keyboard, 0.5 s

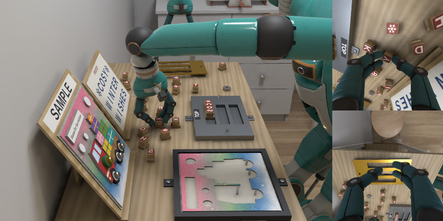R 44 455 1352, -1 100 0, 100 1 10, 21, tips 0 -20 146, 12 18 147, -12 19 147. L -28 531 906, 14 98 15, -90 19 -39, 19, tips 0 18 146, 12 -18 147, -12 -18 147. Base. Camera 1408, 0 49 87, 100 1 0

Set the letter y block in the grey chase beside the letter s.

L> a2 r15 s3 x4 index 0 1 0 middle 0 2 0
